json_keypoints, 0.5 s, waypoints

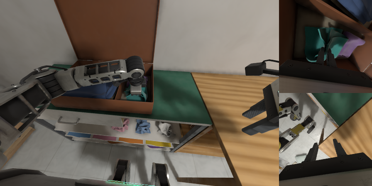R 262 -294 199, 1 0 -100, 85 -53 1, 50. L 472 54 72, 34 3 -94, 94 9 34, 9. Base. Head 5 48. Camera 119 7 451, 67 6 -74, 9 -100 0
{"right": {"points": [260.7, -293.3, 319.4, 232.1, -275.4, 199.1, 291.1, -312.2, 199.7]}, "left": {"points": [431.7, 50.2, 184.7, 486.2, 55.0, 76.9, 458.7, 52.3, 66.8]}, "base": [0.0, 0.0, 0.000], "head": [0.088, 0.837]}

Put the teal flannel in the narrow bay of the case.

{"right": {"points": [260.6, -293.3, 319.5, 232.0, -275.3, 199.2, 291.1, -312.1, 199.8]}, "left": {"points": [432.1, 47.4, 178.8, 473.4, 53.5, 65.6, 449.1, 49.9, 59.4]}, "base": [-0.1, 0.0, 0.000]}
